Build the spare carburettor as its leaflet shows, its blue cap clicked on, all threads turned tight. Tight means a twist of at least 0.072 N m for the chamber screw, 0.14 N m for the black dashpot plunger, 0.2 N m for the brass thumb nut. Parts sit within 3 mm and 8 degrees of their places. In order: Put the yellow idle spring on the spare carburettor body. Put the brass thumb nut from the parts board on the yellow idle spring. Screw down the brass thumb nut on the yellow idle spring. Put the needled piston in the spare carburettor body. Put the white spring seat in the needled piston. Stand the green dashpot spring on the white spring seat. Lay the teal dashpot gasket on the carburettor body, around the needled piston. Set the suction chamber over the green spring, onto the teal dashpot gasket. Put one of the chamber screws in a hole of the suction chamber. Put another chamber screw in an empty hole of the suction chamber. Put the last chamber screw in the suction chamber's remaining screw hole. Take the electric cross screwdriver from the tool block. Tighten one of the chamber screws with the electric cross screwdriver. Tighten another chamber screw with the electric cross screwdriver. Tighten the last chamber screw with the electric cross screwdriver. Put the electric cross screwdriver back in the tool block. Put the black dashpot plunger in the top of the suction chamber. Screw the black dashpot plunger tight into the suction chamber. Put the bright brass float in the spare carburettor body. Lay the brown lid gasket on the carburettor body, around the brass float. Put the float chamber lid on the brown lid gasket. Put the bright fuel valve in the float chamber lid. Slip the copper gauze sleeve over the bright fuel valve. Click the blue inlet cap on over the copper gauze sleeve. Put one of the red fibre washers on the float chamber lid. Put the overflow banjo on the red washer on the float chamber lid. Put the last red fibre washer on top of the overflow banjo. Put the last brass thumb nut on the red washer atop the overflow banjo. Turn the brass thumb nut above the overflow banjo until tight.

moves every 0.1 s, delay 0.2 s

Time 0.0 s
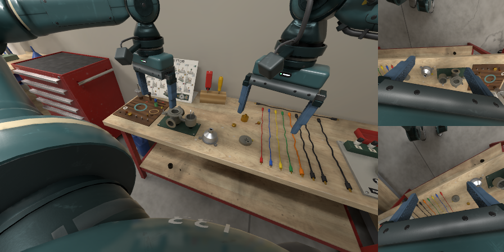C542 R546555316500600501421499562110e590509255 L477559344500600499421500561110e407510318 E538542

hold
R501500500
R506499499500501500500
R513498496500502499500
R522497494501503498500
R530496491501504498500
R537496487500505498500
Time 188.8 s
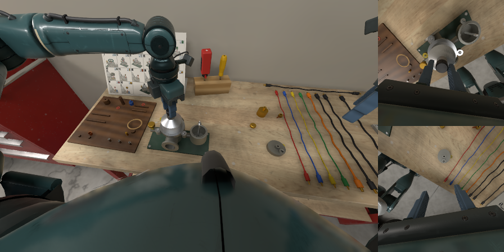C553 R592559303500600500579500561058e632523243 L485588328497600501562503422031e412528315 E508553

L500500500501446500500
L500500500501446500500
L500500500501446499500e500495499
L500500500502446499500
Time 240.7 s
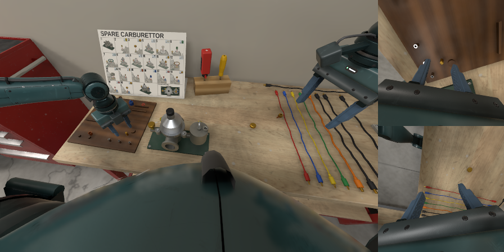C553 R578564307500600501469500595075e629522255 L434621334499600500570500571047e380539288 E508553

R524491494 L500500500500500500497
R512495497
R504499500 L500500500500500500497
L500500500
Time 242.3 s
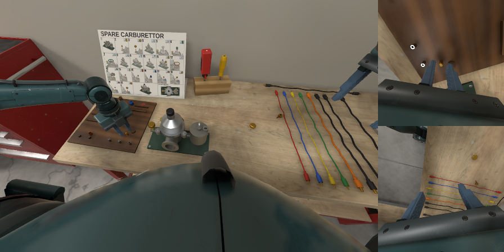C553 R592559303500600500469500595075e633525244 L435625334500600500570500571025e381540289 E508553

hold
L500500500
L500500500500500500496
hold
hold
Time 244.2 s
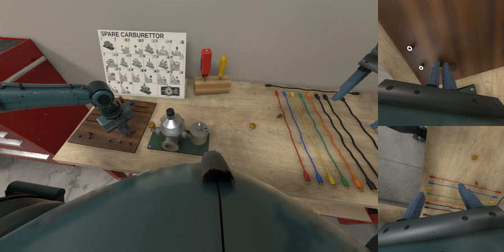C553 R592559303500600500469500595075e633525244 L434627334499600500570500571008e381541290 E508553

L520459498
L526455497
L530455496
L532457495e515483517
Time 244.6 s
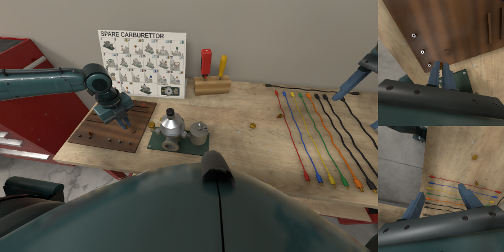C553 R592559303500600500469500595075e633525244 L441612333500600501570500571008e381538290 E508553

L534459495e518481519
L536460496e520481520
L538461496e523482521
L540465495e526481521
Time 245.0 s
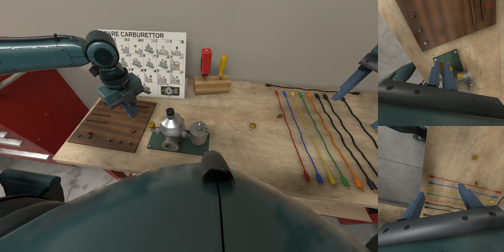C553 R592559303500600500469500595075e633525244 L455592331499600501570500571008e387531297 E508553

L543470494e532480522
L548478494e536483523
L551486494e543487524
L553495494499501499500e545491522
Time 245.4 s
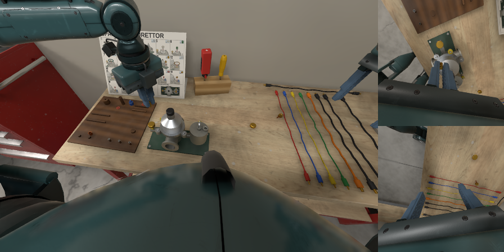C553 R592559303500600500469500595075e633525244 L473578329499600501570500572008e399522306 E508553

L553502494e547496520
L550513494500500500500e546500517
L547522494
L543530495
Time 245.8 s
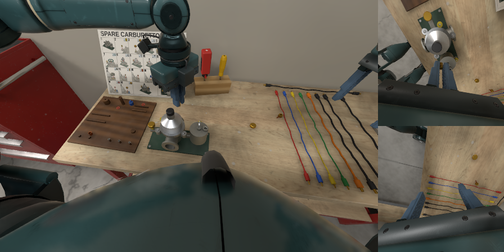C553 R592559303500600500469500595075e633525244 L496577326499600500570501571008e419518316 E508553

L537535496
L523532498
L511525499
L503514500
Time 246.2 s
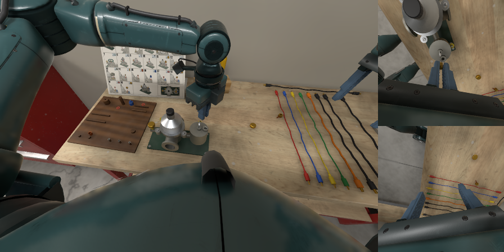C553 R592559303500600500469500595075e632525244 L513590324498600500570501571008e438523321 E508553

hold
hold
hold
L501504500
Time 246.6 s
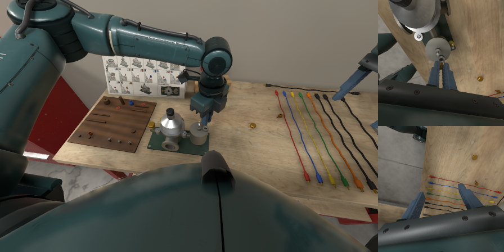C553 R592559303500600500469500595075e633525244 L515595324499600501570500571008e441527322 E508553

L501508501500500501500
L501511501
L500512500e503501500
L500511500e501501500
L500508500
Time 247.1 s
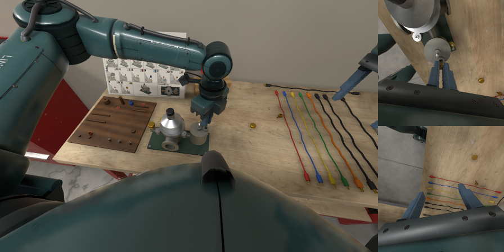C553 R592559303500600500469500595075e633525244 L515598324498600501570501571008e442528322 E508553

L500508500
L500508500
L499505500
L499502500
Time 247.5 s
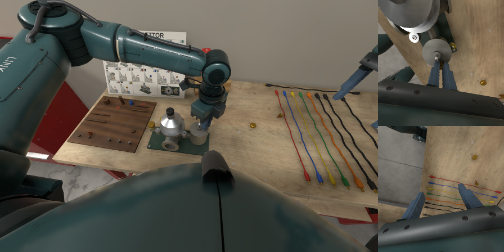C553 R592558303500600500469500595075e633525244 L515602324498600501570501571008e443529323 E508553

hold
hold
L500500500500500500508
hold
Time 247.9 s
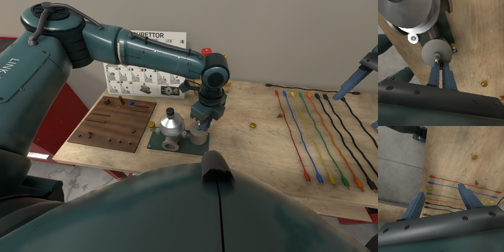C553 R592558303500600500469500595075e633525244 L515603324498600501570501571008e443530323 E508553

hold
hold
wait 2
L500490500
L500479500
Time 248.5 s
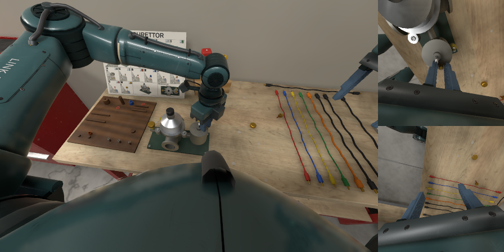C553 R592558303500600500469500595075e633525244 L515603324498600501570501571016e443530323 E508553

L495468500500501500500
L489461501500502500512
L478459502500504500500
L468463502500507500500e466480491
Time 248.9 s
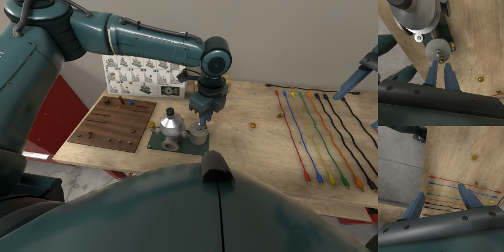C553 R592558303500600500469500595075e632525244 L513593324498600501571501570016e441526322 E508553

L460470503500508500500e460485489
L455477504500508500500e457493487
L451487504499508500500e454499484
L449496505499507500500e453504481
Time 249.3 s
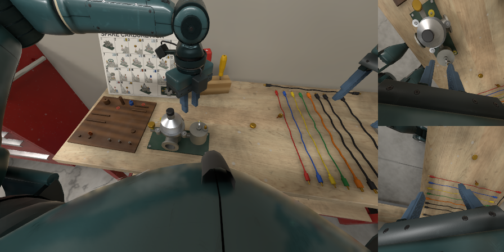C553 R592559303500600500469500595075e633525244 L499578325499600501578500563028e427519319 E508553

L449502505500506500500e455508479
L449507504500506501500e457511477
L451512504500507501500e459513475
L452516505500509500500e462515473
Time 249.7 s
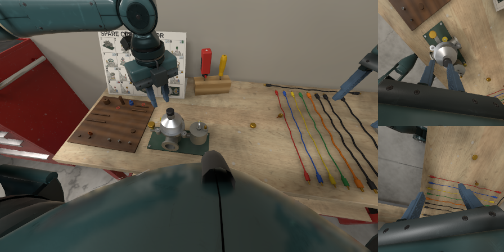C553 R592558303500600500469500595075e633525244 L477577327500600501584500555028e406520310 E508553

L453519505500509500500e466516472
L453522504500508501500e469516471
L454522504500508501500e472515470
L454522504500508500500
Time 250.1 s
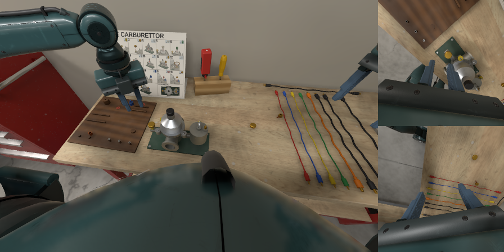C553 R592559303500600500469500595075e633525244 L456584329500600500590500544028e389527299 E508553

L454522504500507500500
L453522504501507501500
L454522504501508501500
L454522504500508500500
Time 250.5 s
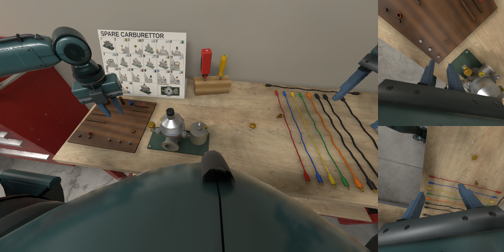C553 R592559303500600500469500595075e633525244 L435594331500600500594500533028e378533285 E508553

L454522505500507500500
L453522505500507501500
L453522504500508500500
L455522504500508500500
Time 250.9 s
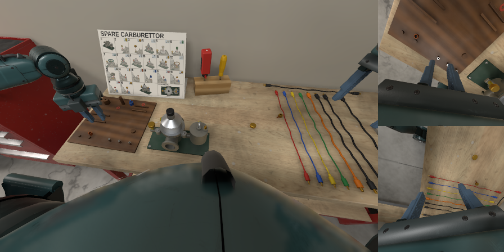C553 R592559303500600500469500595075e633525244 L415604333500600500598500522028e372538273 E508553

L462527503500506500500
L471532502501505501500
L483530502501504501500
L494524501
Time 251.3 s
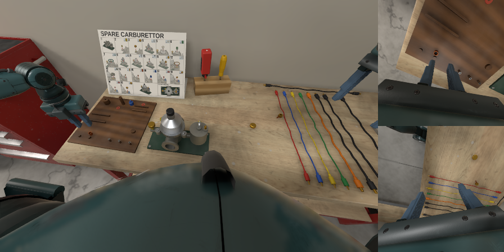C553 R592559303500600500469500595075e633525244 L397615335501600499599499512028e370539267 E508553

L500513500500500500500
hold
hold
hold
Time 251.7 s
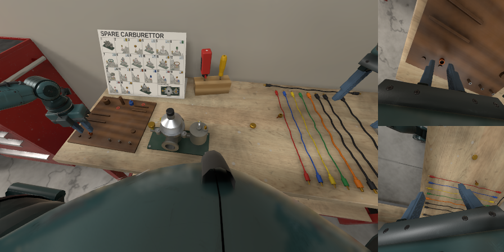C553 R592559303500600500469500595075e633525244 L394624335500600500600500509028e371541269 E508553

L501505501500495500500
L502511502500491500500
L502514501500493500500
L501513500
L500508500
